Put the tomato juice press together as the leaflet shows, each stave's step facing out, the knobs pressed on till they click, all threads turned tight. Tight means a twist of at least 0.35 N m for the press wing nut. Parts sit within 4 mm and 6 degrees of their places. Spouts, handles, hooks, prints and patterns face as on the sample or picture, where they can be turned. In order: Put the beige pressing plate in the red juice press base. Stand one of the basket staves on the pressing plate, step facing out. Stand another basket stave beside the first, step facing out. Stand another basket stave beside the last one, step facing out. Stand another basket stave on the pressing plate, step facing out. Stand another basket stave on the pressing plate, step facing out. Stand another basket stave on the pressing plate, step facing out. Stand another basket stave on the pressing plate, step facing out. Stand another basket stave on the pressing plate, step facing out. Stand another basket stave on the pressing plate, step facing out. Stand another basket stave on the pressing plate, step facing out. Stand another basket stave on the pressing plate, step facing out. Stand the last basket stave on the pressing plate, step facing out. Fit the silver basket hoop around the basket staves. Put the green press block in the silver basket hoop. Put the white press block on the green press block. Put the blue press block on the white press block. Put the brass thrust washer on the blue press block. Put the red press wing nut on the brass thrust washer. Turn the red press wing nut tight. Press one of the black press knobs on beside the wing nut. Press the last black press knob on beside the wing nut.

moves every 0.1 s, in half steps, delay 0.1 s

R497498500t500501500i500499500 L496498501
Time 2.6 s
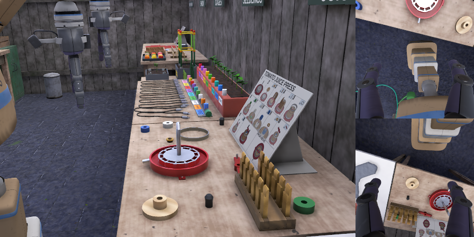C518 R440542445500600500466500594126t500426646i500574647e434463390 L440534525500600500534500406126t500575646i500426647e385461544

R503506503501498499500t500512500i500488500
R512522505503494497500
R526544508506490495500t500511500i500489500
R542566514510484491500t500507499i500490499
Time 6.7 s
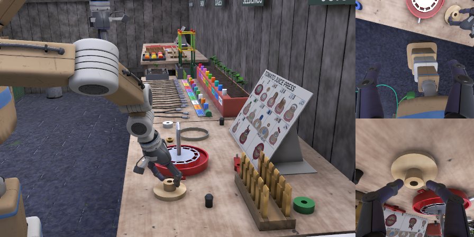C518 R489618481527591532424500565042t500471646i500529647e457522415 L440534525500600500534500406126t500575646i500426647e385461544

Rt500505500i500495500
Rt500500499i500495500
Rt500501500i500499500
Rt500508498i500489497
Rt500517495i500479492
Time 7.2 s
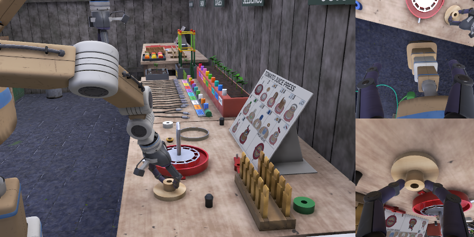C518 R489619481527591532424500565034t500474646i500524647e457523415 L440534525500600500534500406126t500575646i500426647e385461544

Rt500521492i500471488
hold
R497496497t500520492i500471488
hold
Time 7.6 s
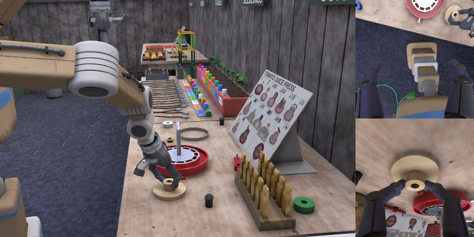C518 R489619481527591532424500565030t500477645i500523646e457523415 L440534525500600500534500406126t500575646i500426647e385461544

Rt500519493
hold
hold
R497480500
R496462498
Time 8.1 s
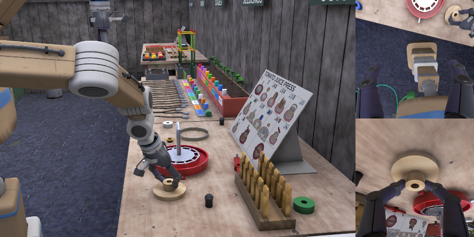C518 R489619480527591532424500565030t500477645i500523646e457523415 L440534525500600500534500406126t500575646i500426647e385461544

R491450490
R484442479e506454473
R473440457
R461440438
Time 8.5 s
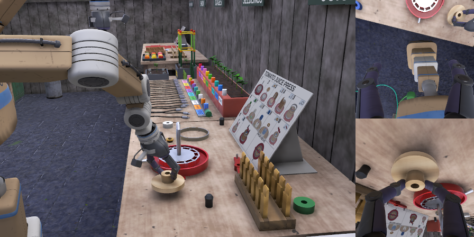C518 R488610478528590532424500565030t500477645i500523646e458515410 L440534525500600500534500406126t500575646i500426647e385461544

R453438427
R449436419
R448434418
R449436419
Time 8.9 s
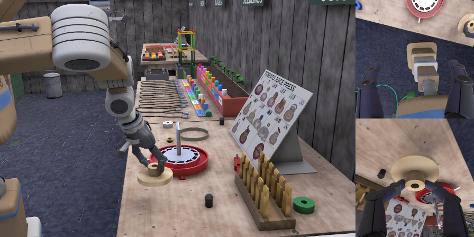C518 R479597463528590533424500565030t500477645i500523646e457505393 L440534525500600500534500406126t500575646i500426647e385461544

R452440425e470458422
R455444433499498501500
R466458450
R476472468
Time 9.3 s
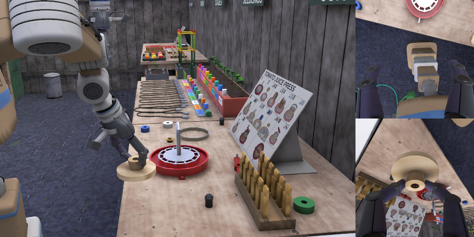C518 R469584447528590533423500564030t500477645i500523646e450497375 L440534525500600500534500406126t500575646i500426647e385461544

R488486484
R493494495
hold
hold
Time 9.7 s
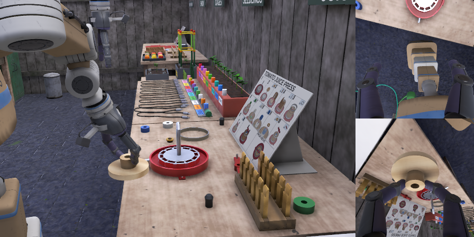C518 R466581442527591532423500564030t500477645i500523646e447495370 L440534525500600500534500406126t500575646i500426647e385461544

R499496501
hold
R497492503e504514496 L496492501
R496478501e506530489 L496480501e502480496
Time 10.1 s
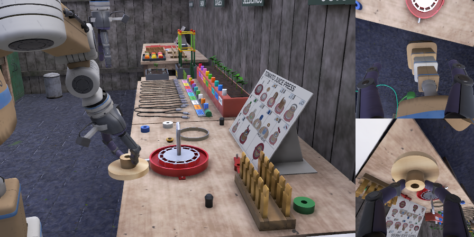C518 R466581442527591532423500564030t500477645i500523646e447495370 L440534525500600500534500406126t500575646i500426647e385461544

R497462500e508532488 L496464501e499464496
R497454500e506526492 L496456501e499456493
R496458501e506522497 L496460501e500458494
R497468503e504528502 L496470501e500470494
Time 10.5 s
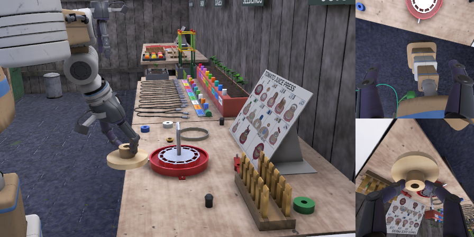C518 R466573442527591532423500564030t500477645i500523646e449501368 L440526525500600500534500406126t500575646i500426647e384454543

Re504534504 Le500486494
hold
hold
hold
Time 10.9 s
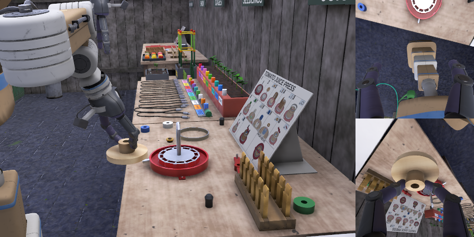C518 R466571442527591532423500564030t500477645i500523646e449506368 L440524525500600500534500406126t500575646i500426647e384449543

hold
B501500501
L497498503 B504501508
B511502519
B519503532
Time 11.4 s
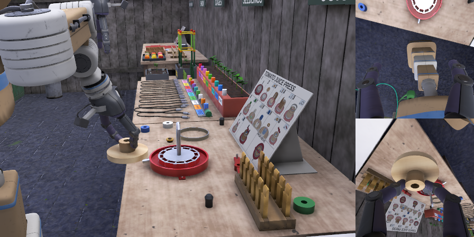C518 R466571443527591533423500563030t500477645i500523646e451506370 L440523526500600500535500406126t500575646i500426647e384449544

R501498504 B526504543
B531505552
B536506560
B539506566
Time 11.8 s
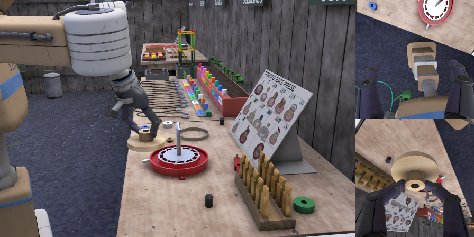C518 R478571463523591536415500553030t500477645i500523646e471506388 L442524541500600500546500411126t500575646i500426647e384450552

B540507567
B540507567
B538507564
B535506559
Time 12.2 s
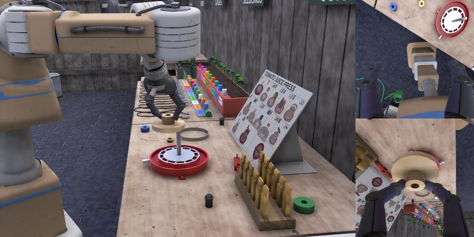C518 R491571496515591539407500536030t500477645i500523646e499506421 L440524566500600500563500422126t500575646i500426647e380449565

B530505550
B524504540
B517503529
B509501516
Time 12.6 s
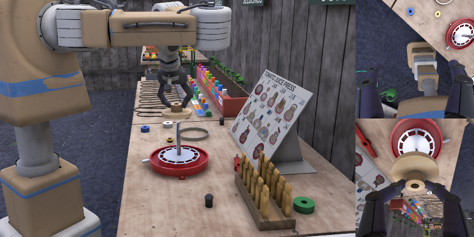C518 R496571524509591541402500521030t500477645i500523646e516506451 L435524585500600500574500433126t500575646i500426647e376449574

hold
hold
hold
hold
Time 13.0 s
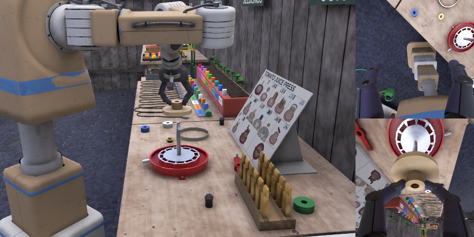C518 R496570529508591542402500518030t500477645i500523646e519506456 L433523588500600500576500435126t500575646i500426647e375449576

hold
hold
hold
hold
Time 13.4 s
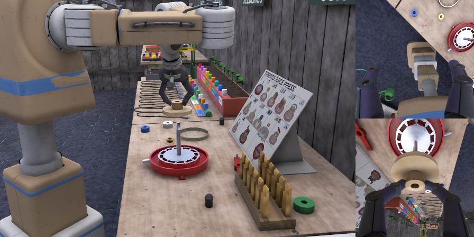C518 R497571529508591541402500518030t500477645i500523646e519506456 L434524588500600500576500435126t500575646i500426647e376449576

R496510498e499500501
R497526500e502500496
R497532500e500502497
R497528497e502504496
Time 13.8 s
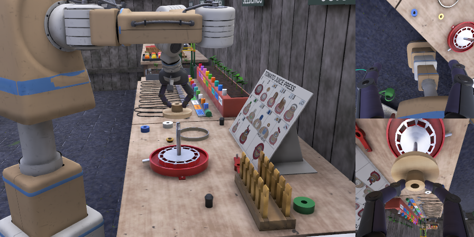C518 R497574529508591541402500518030t500477645i500523646e519506456 L433523588500600500576500435126t500575646i500426647e375449576

R497514497 Le506502500
hold
hold
hold
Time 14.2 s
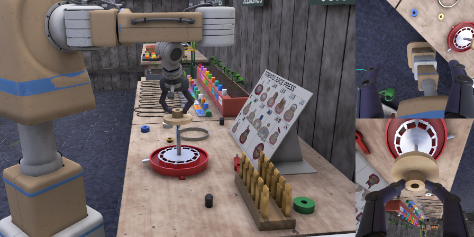C518 R497578529508591542402500518030t500477645i500523646e519506455 L433523588500600500576500435126t500575646i500426647e375449576

hold
hold
R496496501
hold
R496496501
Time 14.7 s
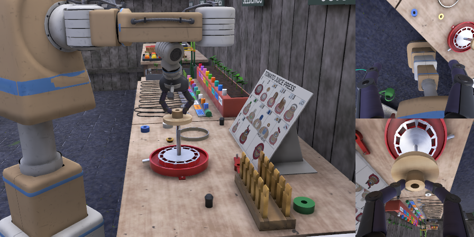C518 R497578529508591542402500518030t500477645i500523646e519506456 L433523588500600500576500435126t500575646i500426647e376449576

hold
hold
R497498500
R497502500
R499508499
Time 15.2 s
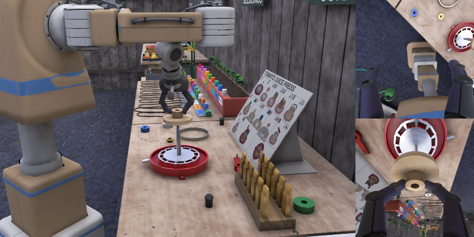C518 R497578529508591542402500518030t500477645i500523646e519506456 L433523588500600500576500435126t500575646i500426647e376449576

R497514500
R496526498
R496540498
R497552500
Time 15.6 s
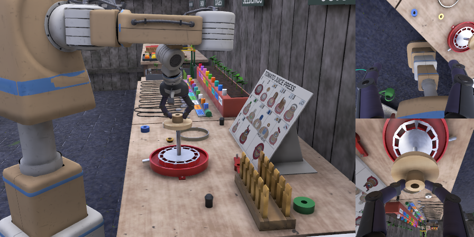C518 R497584529508591541402500518030t500477645i500523646e518509456 L433523588500600500576500435126t500575646i500426647e376449576

R497560500
R496562498
R497564497
R497562497
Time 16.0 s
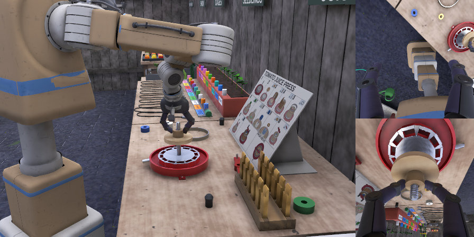C518 R497598529508591541402500518030t500477645i500523646e518517455 L433523588500600500576500435126t500575646i500426647e376449576

R497554500
R497540500
R497524500t500514495i500478491
R496508498t500505499i500492498
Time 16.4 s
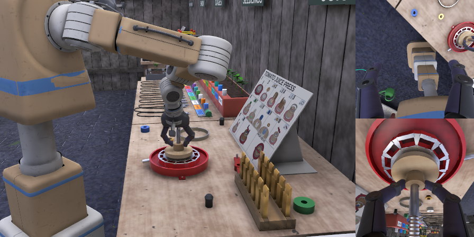C518 R497609529508591541402500518030t500477645i500523646e516524454 L433523588500600500576500435126t500575646i500426647e375449576

Rt500499500i500501500
Rt500497500i500503500
Rt500495500i500505500
Rt500493500i500507500
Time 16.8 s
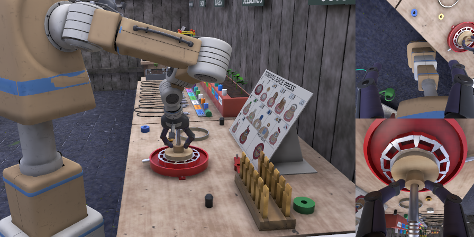C518 R497610529508591542402500518035t500474646i500526646e516525454 L433523588500600500576500435126t500575646i500426647e375449576

Rt500495500
Ri500503500
hold
hold
R497480500t500506500i500494500
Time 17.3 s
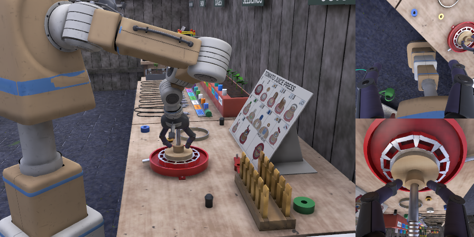C518 R497609529508591542402500518046t500468646i500531646e516525454 L433523588500600500576500435126t500575646i500426647e376449576

R497462497t500512500i500488500
R495448488500498500500t500512500i500488500
R493444477497496500500t500502500i500498500
R492452459497494500500t500506498i500491497
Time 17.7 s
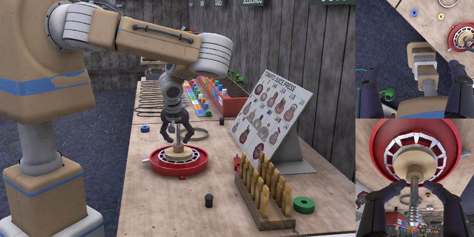C518 R497603528507591542401500517028t500478646i500522647e517522453 L433523588500600500576500435126t500575646i500426647e376449576

R496464439494494500500t500504500i500496500
R515472424494492500500t500507498i500490497
R535478420494492500500t500511496i500483494
R559478422496490501500t500502500i500497500
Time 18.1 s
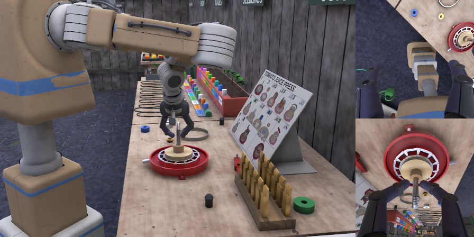C518 R497595515506592539401501512016t500483645i500516646e517516441 L433523588500600500576500435126t500575646i500426647e376449576

R579476429494488500500t500506498i500491497
R594474443494490500500t500494503i500509504
R603474450494490500500i500508503
R603476462494488500500
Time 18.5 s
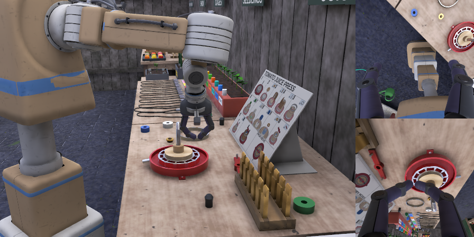C518 R514590500503593536400501505002t500489643i500507643e511510423 L433523588500600500576500435126t500575646i500426647e376450576

R601476469494490500500
R592484474494492500500
R573496480496492498500e514496528
R557516486496492498500
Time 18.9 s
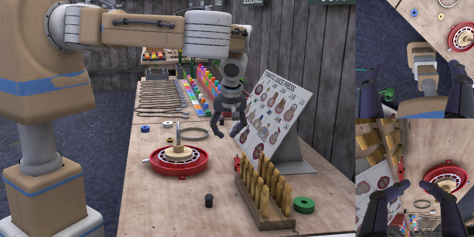C518 R536587492499594533400500497016t500483646i500516646e511508423 L434523588500600500576500435126t500575646i500426647e375450576

R543534491496494498500
R524540494
R509536498
R499520499
